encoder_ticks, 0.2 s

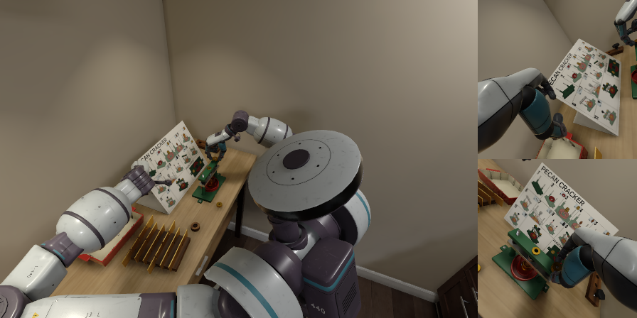R joints 75 62 -40 108 77 -70 -2, 719 -318 161, 0 0 -100, 80 60 0, 12, tips 21 37 154, 23 82 155, 9 55 88. L joints 119 52 -92 123 43 -56 59, 730 80 233, 33 -7 -94, -84 43 -32, 23, tips 24 -28 133, 25 -89 136, 9 -54 93. Torso joints 454. Base. Camera -61 406 1011, 51 -59 -63, -73 -68 6
2905,2751,1595,3272,2927,1248,2028,12,21,37,154,23,82,155,9,55,88,3402,2643,997,3447,2539,1410,2716,23,24,-28,133,25,-89,136,9,-54,93,454,0,0,2048

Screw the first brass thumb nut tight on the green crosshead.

2905,2751,1595,3272,2926,1247,2029,16,18,34,154,26,85,155,9,55,88,3402,2643,997,3447,2539,1410,2716,23,24,-28,133,25,-89,135,9,-55,92,454,0,0,2048
